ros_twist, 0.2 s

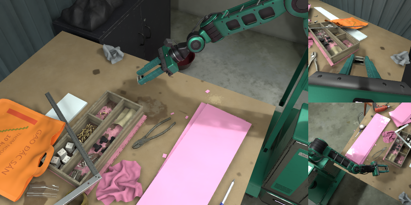R 455 -848 912, 51 -66 -56, -79 -61 0, 43. Camera 1138 -364 1765, -53 -33 -78, -49 87 -4

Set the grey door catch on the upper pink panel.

twist: {linear: {x: 0.150, y: 0.188, z: 0.039}, angular: {x: 0.04, y: 0.02, z: 0.28}}
gripper: {position: 0.033}
